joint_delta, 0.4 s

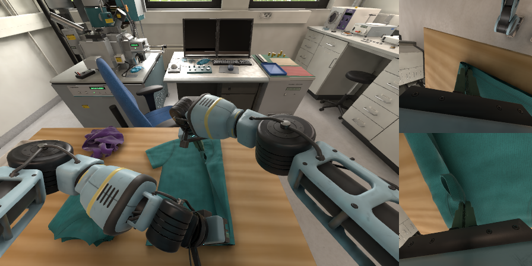R joints 110 -10 -103 43 -96 92 -126, 587 -6 33, 0 -30 -95, 0 95 -30, 3. L joints 100 21 -106 132 44 -52 122, 270 -67 29, 1 -60 -80, 0 80 -60, 4. Torso joints 408. Base. Head 0 45. Camera 195 0 516, 71 0 -70, 0 -100 0

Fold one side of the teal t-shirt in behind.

R505519501527500501508517 L501492508498503497503516 B500500500
